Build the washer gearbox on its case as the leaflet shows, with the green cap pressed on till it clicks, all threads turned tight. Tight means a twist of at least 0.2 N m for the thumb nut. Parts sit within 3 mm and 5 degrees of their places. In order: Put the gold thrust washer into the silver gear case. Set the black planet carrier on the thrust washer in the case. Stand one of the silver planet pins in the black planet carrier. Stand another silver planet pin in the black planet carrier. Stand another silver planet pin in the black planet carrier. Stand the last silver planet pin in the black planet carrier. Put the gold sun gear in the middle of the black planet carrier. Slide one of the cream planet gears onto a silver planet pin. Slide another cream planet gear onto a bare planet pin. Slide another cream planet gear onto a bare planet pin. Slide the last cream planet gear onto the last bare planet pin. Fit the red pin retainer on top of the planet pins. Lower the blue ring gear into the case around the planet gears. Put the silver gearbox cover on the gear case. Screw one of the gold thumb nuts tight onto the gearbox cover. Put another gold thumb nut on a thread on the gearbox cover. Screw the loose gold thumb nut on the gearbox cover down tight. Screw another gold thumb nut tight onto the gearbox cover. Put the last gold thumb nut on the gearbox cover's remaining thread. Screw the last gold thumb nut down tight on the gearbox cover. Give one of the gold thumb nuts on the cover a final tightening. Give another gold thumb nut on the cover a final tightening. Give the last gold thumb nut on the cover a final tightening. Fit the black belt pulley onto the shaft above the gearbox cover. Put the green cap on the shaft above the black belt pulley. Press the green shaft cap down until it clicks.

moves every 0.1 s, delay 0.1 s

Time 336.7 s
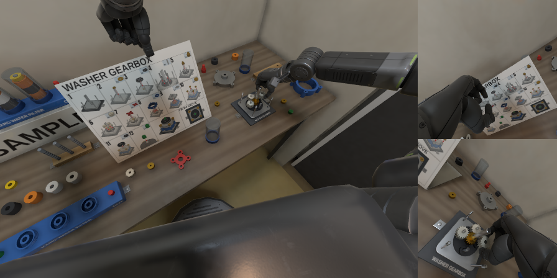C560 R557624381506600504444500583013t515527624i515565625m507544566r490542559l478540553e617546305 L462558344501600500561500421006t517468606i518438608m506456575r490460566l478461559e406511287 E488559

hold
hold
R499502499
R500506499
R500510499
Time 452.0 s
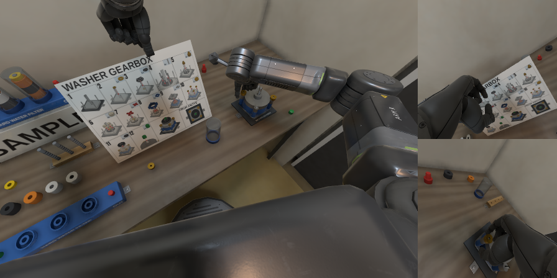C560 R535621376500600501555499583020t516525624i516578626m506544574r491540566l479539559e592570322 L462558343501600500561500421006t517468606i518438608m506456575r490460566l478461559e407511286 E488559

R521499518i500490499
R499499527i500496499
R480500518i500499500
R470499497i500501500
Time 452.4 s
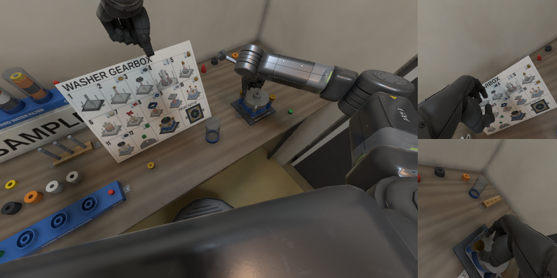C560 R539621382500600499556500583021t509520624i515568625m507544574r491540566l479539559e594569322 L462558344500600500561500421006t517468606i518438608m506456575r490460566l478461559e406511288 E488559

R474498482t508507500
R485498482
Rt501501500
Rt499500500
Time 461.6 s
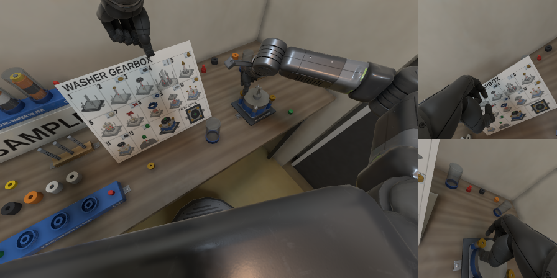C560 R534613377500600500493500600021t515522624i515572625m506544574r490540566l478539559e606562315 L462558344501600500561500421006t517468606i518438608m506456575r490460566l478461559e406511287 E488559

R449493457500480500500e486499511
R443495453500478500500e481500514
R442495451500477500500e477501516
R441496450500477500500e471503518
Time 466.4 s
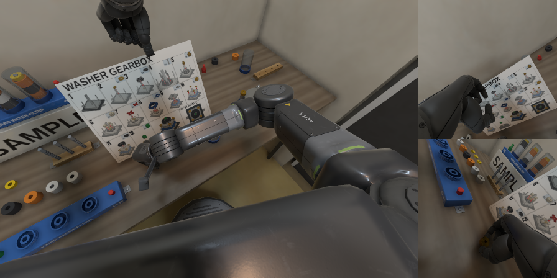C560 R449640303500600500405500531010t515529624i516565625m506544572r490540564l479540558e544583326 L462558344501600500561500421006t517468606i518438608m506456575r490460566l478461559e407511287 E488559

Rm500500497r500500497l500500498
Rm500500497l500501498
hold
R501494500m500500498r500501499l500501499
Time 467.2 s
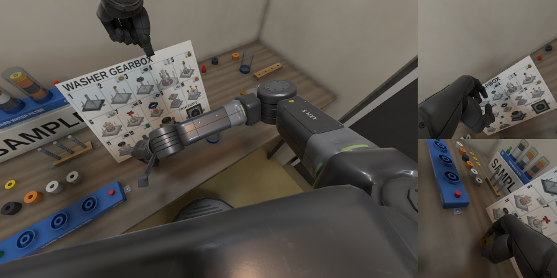C560 R450634305500600500405500531010t515529625i516565626m506544567r490541560l478541554e546581328 L462558344501600500561500421006t517468606i518438608m506456575r490460566l478461559e407511287 E488559

R542468533500497500500e550467510
R548467538500497500500e558466506
R550466539500497500500e560465500
R551466540500497500500
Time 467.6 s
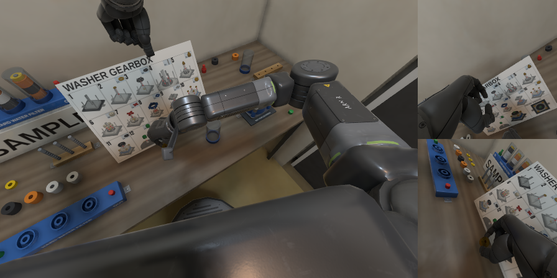C560 R466623317500600500404500527010t515529625i516565626m506544567r490541560l478541554e562570331 L462558344501600500561500421006t517468606i518438608m506456575r490460566l478461559e407511287 E488559

R551465540500497500500
R552471541500496500500
R554478543500496500500
R556487545500496499500
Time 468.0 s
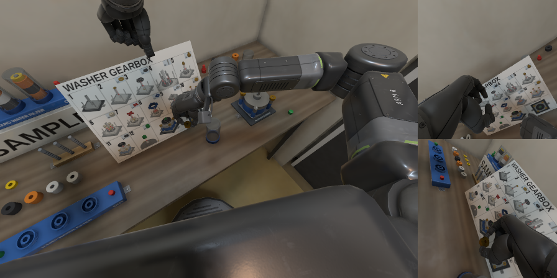C560 R485611333499600500403499523010t515529625i516565626m506544567r490541560l478541554e584558328 L462558344501600500561500421006t517468606i518438608m506456575r490460566l478461559e407511287 E488559

R556493544499496499500
R556495544500496500500
R556496544500496500500e526499482
R555495544500496500500e520499485
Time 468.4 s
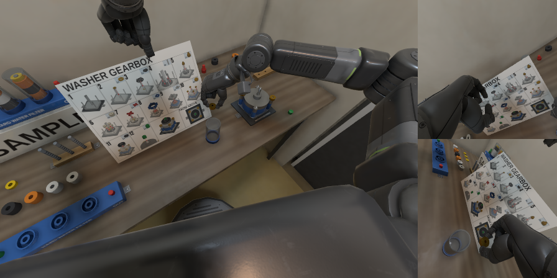C560 R504609349500600500402500519010t515529625i516565626m506544567r490541560l478541554e600556320 L462558344501600500561500421006t517468606i518438608m506456575r490460566l478461559e406511287 E488559

R556495545500496499500e514500489
R556495545500496499500e508503493
R556496544501496499500e503502498
R555497544501496500500e498501502
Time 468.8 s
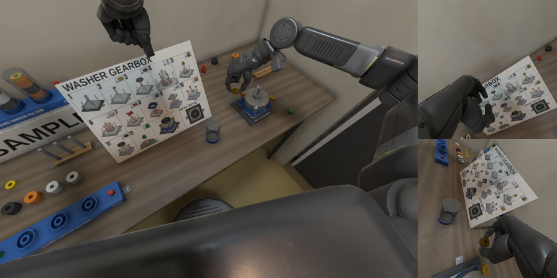C560 R525607367500600499401500514010t515529625i516565626m506544567r490541560l478541554e607556315 L462558344501600500561500421006t517468606i518438608m506456575r490460566l478461559e406511287 E488559

R555498544501496500500
R550504541500497500500
R543515534500497499500
R530522524
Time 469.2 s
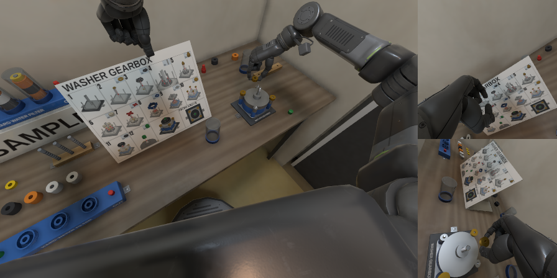C560 R548608386499600499400499509010t515529625i516565626m506544567r490541560l478541554e605557316 L462558344501600500561500421006t517468606i518438608m506456575r490460566l478461559e406511287 E488559

R519524515
R509517507
R503509502
R501501500
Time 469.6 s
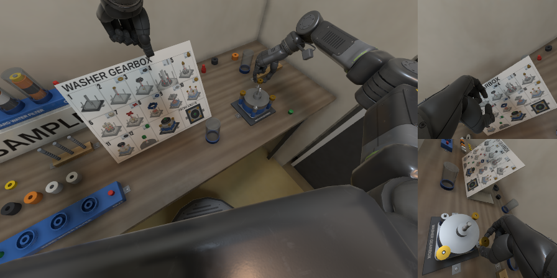C560 R555616391500600499400500508010t515529625i516565626m506544567r490541560l478541554e599561319 L462558343501600500561500421006t517468606i518438608m506456575r490460566l478461559e406511287 E488559

hold
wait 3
R498498498
hold
R498498498
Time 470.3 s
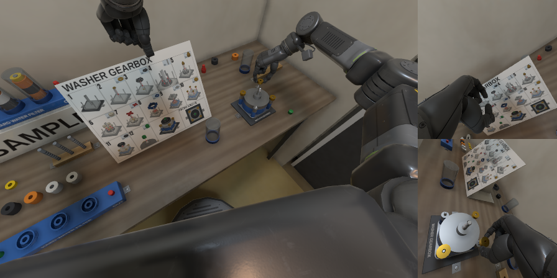C560 R555616392500600500400500508010t515529625i516565626m506544567r490541560l478541554e599562320 L462558344501600500561500421006t517468606i518438608m506456575r490460566l478461559e406511287 E488559

R499498499
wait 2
R499501499501499500500
R499504499
R499505499
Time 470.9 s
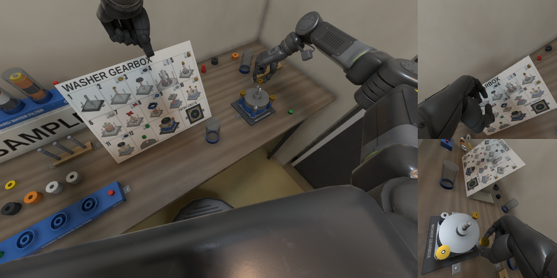C560 R555616392500600500400500507010t515529625i516565626m506544567r490541560l478541554e599562320 L462558344501600500561500421006t517468606i518438608m506456575r490460566l478461559e406511287 E488559

R499504499
R499503499
R499503499
hold
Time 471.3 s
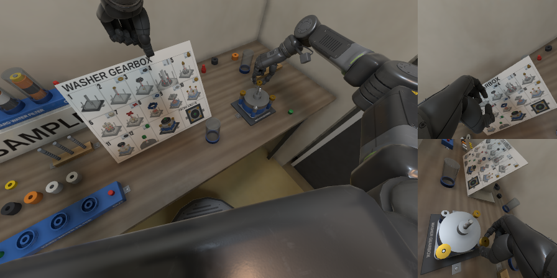C560 R554619392500600500400500507010t515529625i516565626m506544567r490541560l478541554e599563320 L462558344501600500561500421006t517468606i518438608m506456575r490460566l478461559e406511287 E488559

hold
hold
R499500498t500507498i500492498r500501499
R500501498t501510497i501490497m500501498r500501498l500500498
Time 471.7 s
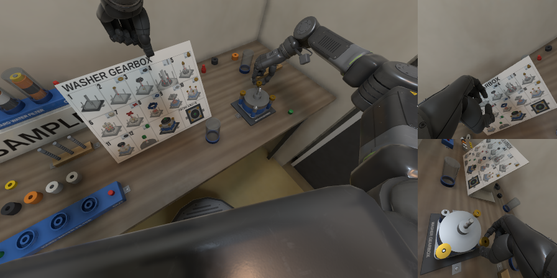C560 R554619392500600500400500507010t515529625i516565626m506544567r490541560l478541554e599563320 L462558344501600500561500421006t517468606i518438608m506456575r490460566l478461559e406511287 E488559

R500502498i501489497l500501498
R500501499500504500500t500510498m500501497r500501498l500501498
R499501499500521500500e518495488
R500499498500539500500r499501498
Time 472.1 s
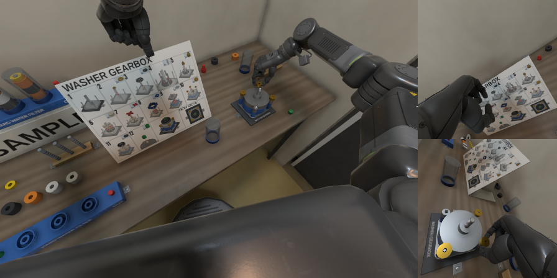C560 R555621392500600500400500508010t515530624i515564625m507545564r490542558l478542552e599564319 L462558344501600500561500421006t517468606i518438608m506456575r490460566l478461559e406511287 E488559

R501498498500547500500e533483476
R500498498500544500500
R500498498500540500500
R499499498500539500500
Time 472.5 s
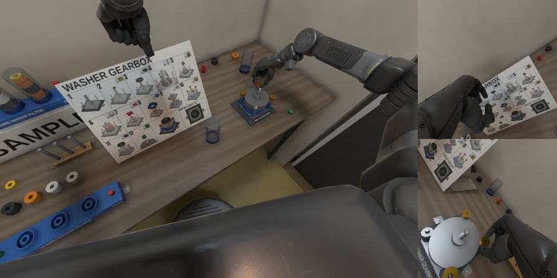C560 R555621392500600500418501557010t513530624i515564626m507545563r490543556l478542551e610558312 L462558343501600500561500421006t517468606i518438608m506456575r490460566l478461559e406511287 E488559

R499499498500539500500t504510497i502489497l500500499
R499499498500538500500e502500498
R499498499501536500500e500510499
R499498499501524500500
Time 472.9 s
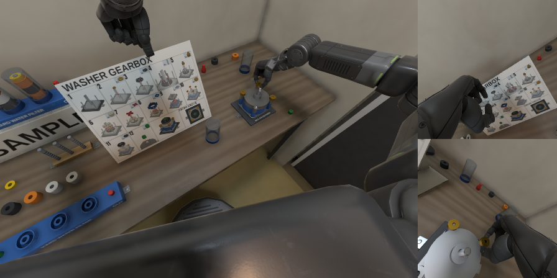C560 R555621391500600499450501587010t513530624i515564626m507545563r490543556l478542551e613555309 L462558344501600500561500421006t517468606i518438608m506456575r490460566l478461559e406511287 E488559

hold
hold
R499498499t503509498i501490497
hold
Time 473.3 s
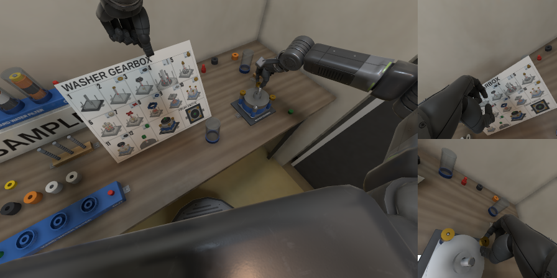C560 R555621391499600500475500597010t514530624i515564626m507545563r490543556l478542551e613558309 L462558343501600500561500421006t517468606i518438608m506456575r490460566l478461559e406511287 E488559

Rt501505499i500495499
Rt499500500i501500500
Rt500499500i500501500
Rt500499500i500502500
R495498498t501498500i500502500
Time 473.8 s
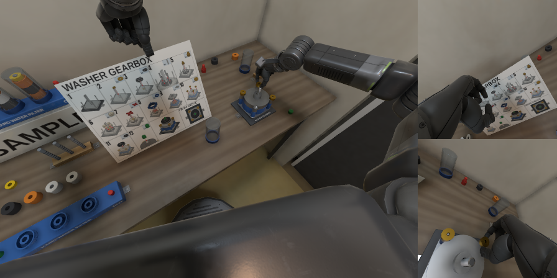C560 R555620391500600500475500597013t513528625i515566626m507545563r490543556l478542551e613558309 L462558344501600500561500421006t517468606i518438608m506456575r490460566l478461559e406511287 E488559

R489499496t500497500i500503500
R488499491t500497500
R494499484t501498500m500499504r500499502l500499501
R510498486m500498507r500498506l501498505
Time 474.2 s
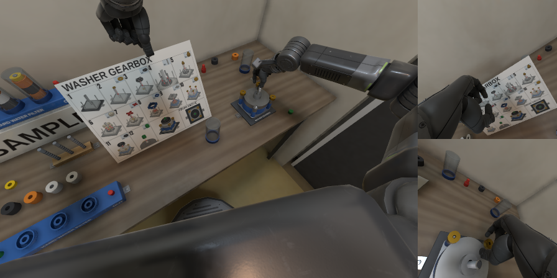C560 R552621389500600500475500597017t514525625i515569626m507545563r490543556l478542551e612558310 L462558344501600500561500421006t517468606i518438608m506456575r490460566l478461559e406511287 E488559

R524498495m500498508r500499505l501499504
R525499512m500500505
R516500528i499492499r500500502l500500502
R492500526i499491498r500500502
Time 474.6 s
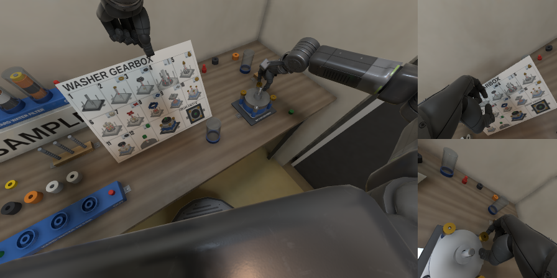C560 R559620390500600500475500597018t515525624i515573626m507543572r490541561l478540555e616558307 L462558344501600500561500421006t517468606i518438608m506456575r490460566l478461559e407511287 E488559

R473499512i500498499m500500501r500500502
R473498489m500500502r500500502l501500502
R485498470t505504500
R506497471t509508499
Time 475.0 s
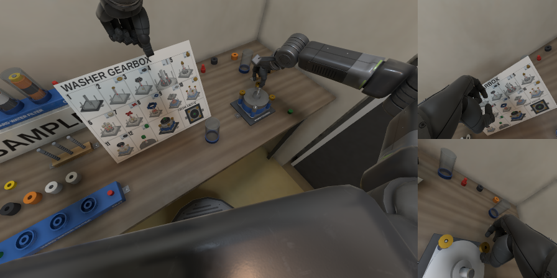C560 R551621393500600500475500597021t511520625i515569625m507543573r490541564l478540557e609559312 L462558344501600500561500421006t517468606i518438608m506456575r490460566l478461559e406511287 E488559

R526499486t503503499r500499501l500499501e518494481
R525499509500501500500t500501500
R516500528t499499500r500499501
R492500526i499492499l501500501
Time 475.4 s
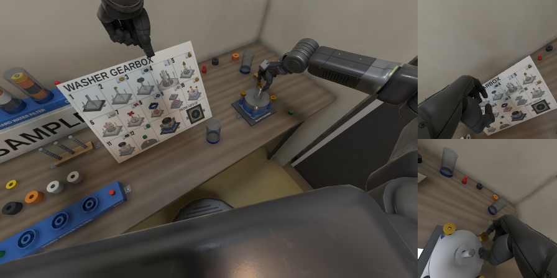C560 R558621390500600500475500597018t516525624i515572625m507544574r490540565l478539559e615558307 L462558344501600500561500421006t517468606i518438608m506456575r490460566l478461559e407511287 E488559

R473498512i499498500
R474498488
R485497470i500501500
R506498472t508508500
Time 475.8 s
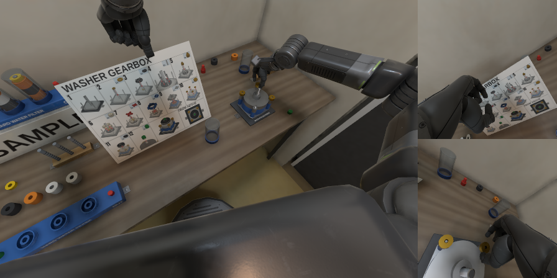C560 R551621393500600500475500597021t512520624i515569625m507544574r490540566l479539559e609559312 L462558344501600500561500421006t517468606i518438608m506456575r490460566l478461559e406511287 E488559

R526499486t502503500
R525499509t500501500i500499500
R515500527i499493499e491497510
R491499526t499499500i500491499
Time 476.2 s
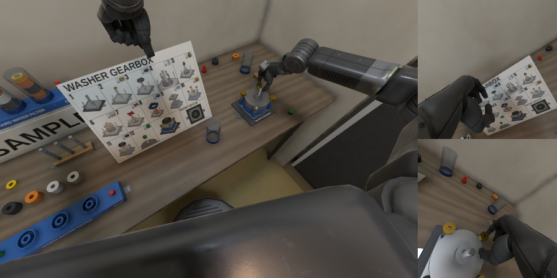C560 R559621390500600500475500597018t516525624i515572626m507544574r490540566l479539559e615559307 L462558344501600500561500421006t517468606i518438608m506456575r490460566l478461559e407511287 E488559

R473498512i500498500
R474498489
R486498471t505505500
R507497472t507508500
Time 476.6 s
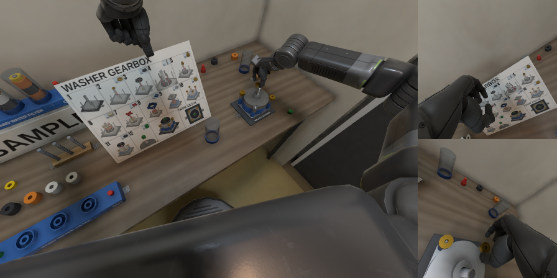C560 R551621393500600500475500597021t512520624i515569625m507544574r490540566l479539559e609558312 L462558344501600500561500421006t517468606i518438608m506456575r490460566l478461559e406511287 E488559

R526499485
R525499509t500501500
R515500527t499499500
R491499526i500492499
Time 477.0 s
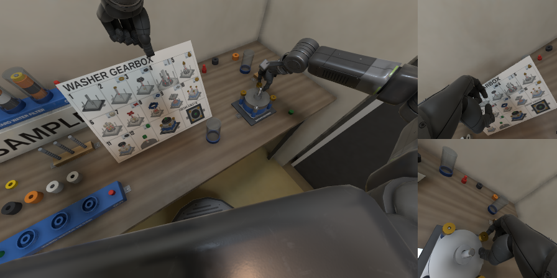C560 R558621389500600501475500597019t516525624i515575626m507544574r490540566l479539559e616558307 L462558344501600500561500421006t517468606i518438608m506456575r490460566l478461559e407511287 E488559

R473498512i500498500e481499519
R474498488
R485498470t505505500i500501500
R507498471t508508500
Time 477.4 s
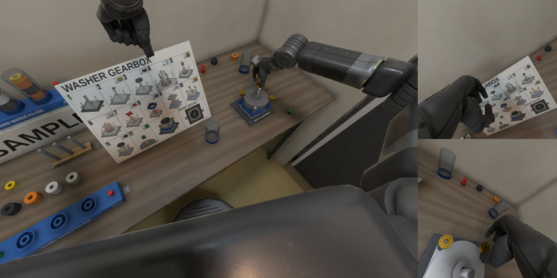C560 R551621393500600500475500597021t511520625i515569626m507544574r490540566l479539559e609558312 L462558344501600500561500421006t517468606i518438608m506456575r490460566l478461559e406511287 E488559

R526499486t503503500
R525499509t500501500
R515500528t499500500i499493499
R491499526i500491499
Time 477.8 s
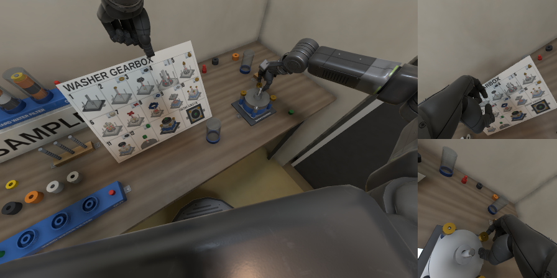C560 R559621390500600500475500597018t516525625i515572626m507544574r490540566l479539559e615558307 L462558344501600500561500421006t517468606i518438608m506456575r490460566l478461559e407511287 E488559

R473498512i500498500
R474498488
R485498470i500501500e510496491
R506498472t508508499
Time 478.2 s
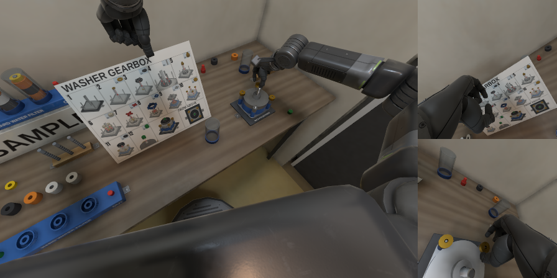C560 R551621393500600500475500597021t511521625i515569625m507544574r490540566l479539559e609559312 L462558344501600500561500421006t517468606i518438608m506456575r490460566l478461559e406511287 E488559

R526499486t503503500
R525498509t501500500
R516500527t499499500i499493499
R492499526i500491499
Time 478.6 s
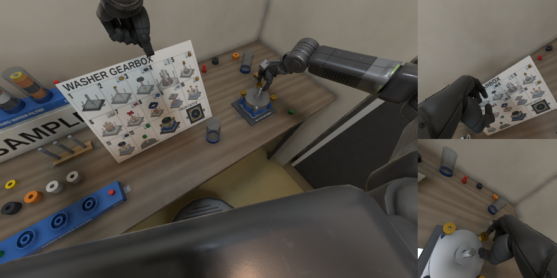C560 R559621390500600500475500597018t516525625i515572626m507544574r490540566l479539559e615557307 L462558344501600500561500421006t517468606i518438608m506456575r490460566l478461559e407511287 E488559

R473499512i500498500
R473498489
R485498470t505504500i500501500
R506497471t508508500
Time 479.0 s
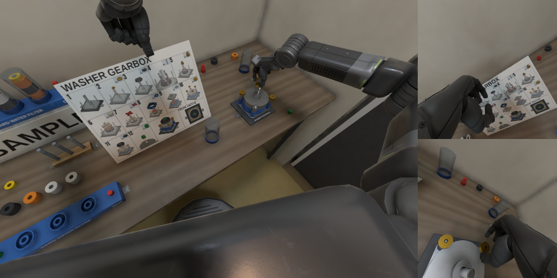C560 R551621393500600500475500597021t511520625i515568626m507544574r490540566l479539559e609558312 L462558344501600500561500421006t517468606i518438608m506456575r490460566l478461559e406511287 E488559

R526499486t503503500
R525499509t500501500e504497496
R516500527e490496511
R500499528t499499500i499492499e483499518
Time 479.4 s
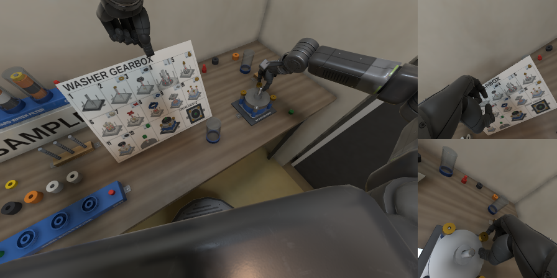C560 R559621390500600500475500597018t516525625i515572626m507544574r490540566l479539559e615558307 L462558344501600500561500421006t517468606i518438608m506456575r490460566l478461559e407511287 E488559

R495498517i500498500
hold
Ri500501500
Rt501501500
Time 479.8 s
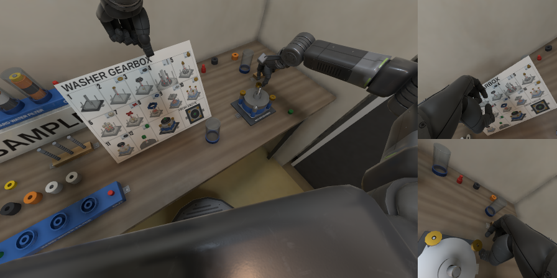C560 R557621396500600500475500597017t514524625i515569626m507544574r490540566l479539559e611557311 L462558344501600500561500421006t517468606i518438608m506456575r490460566l478461559e406511287 E488559

R496498498
R483499496
R473499490t502501500
R478498476
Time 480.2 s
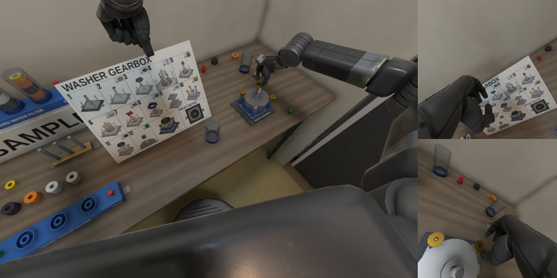C560 R555621396500600500476500597019t508522624i515569625m507544574r490540566l479539559e610558312 L462558344500600500561500421006t517468606i518438608m506456575r490460566l478461559e406511287 E488559

R494498468t511506500
R518498478t507506499
R528499496t501501500
R521500519t498499500
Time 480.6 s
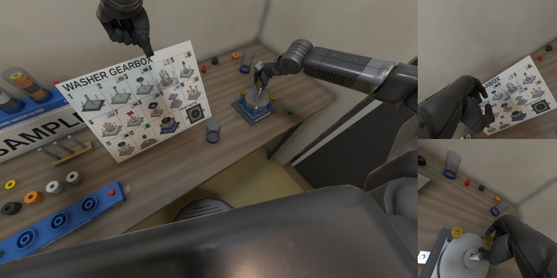C560 R554620387500600501475499597018t518526624i516575626m507544574r490540566l479539559e615558308 L462558344501600500561500421006t517468606i518438608m506456575r490460566l478461559e407511287 E488559

R505500529i499491499
R481499520e479498522
R471498501i500499500e487498513
R479497478
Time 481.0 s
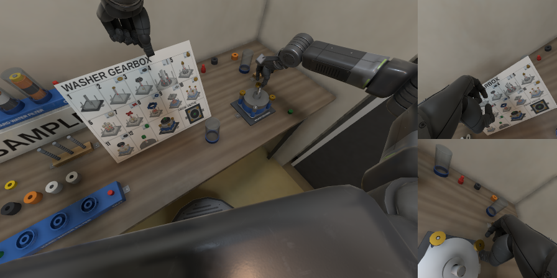C560 R555621395500600500476500597020t510521624i515568625m507544574r490540566l479539559e610558311 L462558344500600500561500421006t517468606i518438608m506456575r490460566l478461559e406511287 E488559

R494498468t508506500
R518498478t505506500
R528499497t501502500
R521500519t499500500
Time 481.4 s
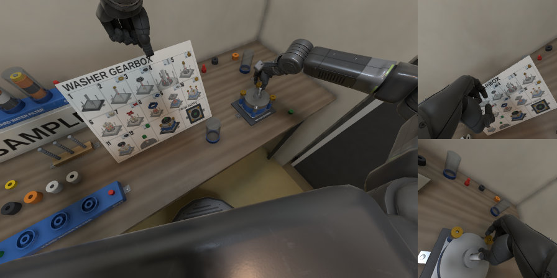C560 R554620387500600501475499597019t516525624i516575626m507544574r490540566l479539559e614557308 L462558344501600500561500421006t517468606i518438608m506456575r490460566l478461559e407511287 E488559

R505500529t499499500i499491499
R480499520
R471498501i500499500e486498514
R479498478
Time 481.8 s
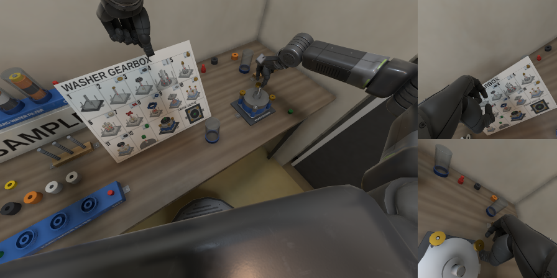C560 R555621395500600500476500597021t510520625i515568626m507544574r490540566l479539559e610558311 L462558344500600500561500421006t517468606i518438608m506456575r490460566l478461559e406511287 E488559

R495497468t508507500
R518498478
R527499497t501501500
R521500519
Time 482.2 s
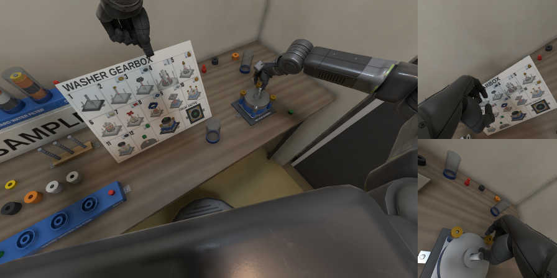C560 R554620388500600501475499597019t516525625i516575627m507544574r490540566l479539559e615557308 L462558344501600500561500421006t517468606i518438608m506456575r490460566l478461559e407511287 E488559

R505501529i499491498
R481499520t499500500
R471498501i500499500
R479497478i500501500
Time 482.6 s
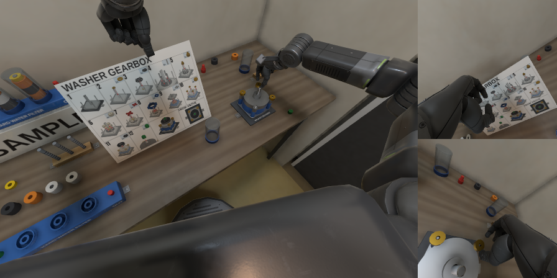C560 R555621395500600500476500597020t510521625i515568625m507544574r490540566l479539559e610558311 L462558344500600500561500421006t517468606i518438608m506456575r490460566l478461559e406511287 E488559

R494497468t508506499
R518498478t505506499e519494481
R527499497t501501500
R521500520i500496500
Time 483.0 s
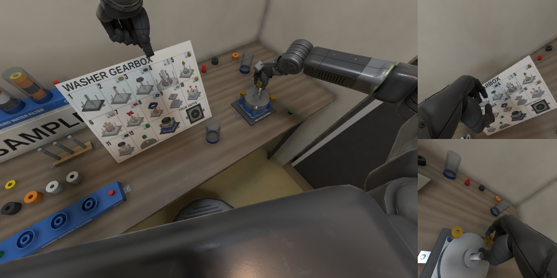C560 R554621387500600501475499597019t516525624i516575626m507544574r490540566l479539559e614558308 L462558344501600500561500421006t517468606i518438608m506456575r490460566l478461559e407511287 E488559

R505501529i499491499
R481499520i500496500
R471498501i500499500
R478497478
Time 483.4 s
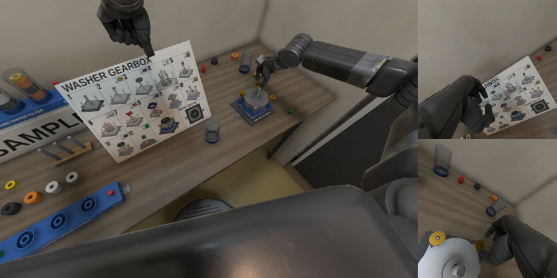C560 R555621395500600500476500597021t510520625i515569625m507544574r490540566l479539559e610558311 L462558344500600500561500421006t517468606i518438608m506456575r490460566l478461559e406511287 E488559

R494497468t508506500
R518498477t505506499
R528499497t501502500i500501500
R521500520t499500500i499497499e496497505
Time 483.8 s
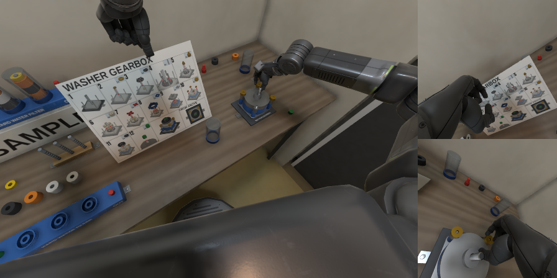C560 R553621387500600501475499597018t516525624i516572626m507544574r490540566l479539559e614558308 L462558344501600500561500421006t517468606i518438608m506456575r490460566l478461559e406511287 E488559

R506500529t499499500i499491499
R481498520
R471498500i500499500
R478498478
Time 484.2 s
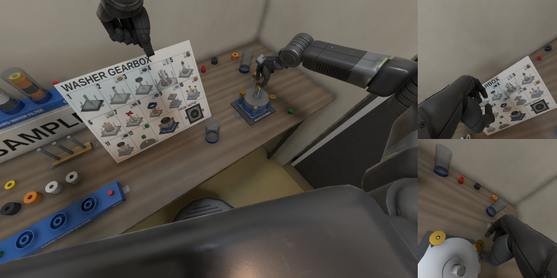C560 R555621395500600500476500597020t510521624i515568625m507544574r490540566l479539559e610557311 L462558344500600500561500421006t517468606i518438608m506456575r490460566l478461559e406511287 E488559

R494497468t508506500
R518498478t505506500
R528499497t501502500
R522501519
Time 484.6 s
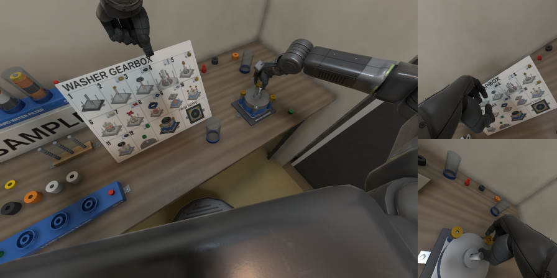C560 R553620387500600501475499597018t516525624i515572626m507544574r490540566l479539559e614557308 L462558344501600500561500421006t517468606i518438608m506456575r490460566l478461559e406511287 E488559

R505501529t499499500i499491499e483499518
R481499520
R471497502i500499500
R479497478
